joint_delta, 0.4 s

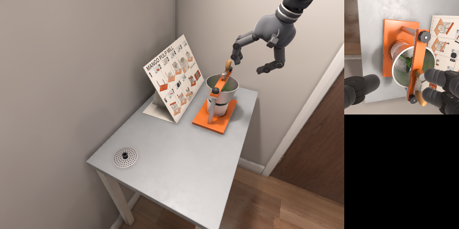R joints 135 47 -120 116 -74 9 131, 760 -293 312, 35 -2 -94, 85 43 31, 60, tips 0 -42 168, 15 41 169, -15 41 169. Torso joints 561. Base. Camera 453 280 618, 59 -44 -68, -60 -80 -1

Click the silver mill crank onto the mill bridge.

done
